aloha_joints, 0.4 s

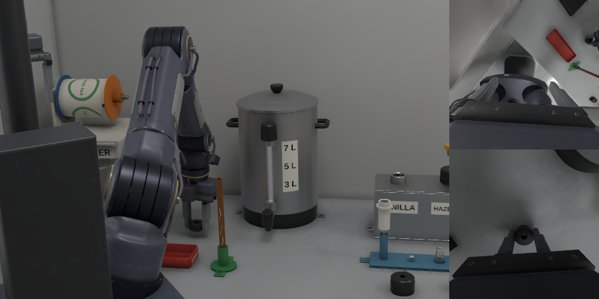R joints 18 44 -24 88 2 39 14, 449 -460 32, 1 2 -100, -77 -63 -3, 38. L joints -55 22 2 78 -12 96 57, 305 -51 434, 0 0 -100, 0 -100 0, 110. Torso joints 524. Base. Camera -1088 158 732, 87 -40 -29, -43 -90 -5
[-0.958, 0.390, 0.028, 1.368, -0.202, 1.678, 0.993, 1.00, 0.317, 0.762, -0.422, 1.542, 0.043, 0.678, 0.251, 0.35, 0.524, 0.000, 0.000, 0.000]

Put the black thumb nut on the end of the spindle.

[-0.958, 0.390, 0.028, 1.367, -0.202, 1.678, 0.993, 1.00, 0.471, 0.686, -0.204, 1.382, 0.171, 0.886, -0.011, 0.30, 0.524, 0.000, 0.000, 0.000]
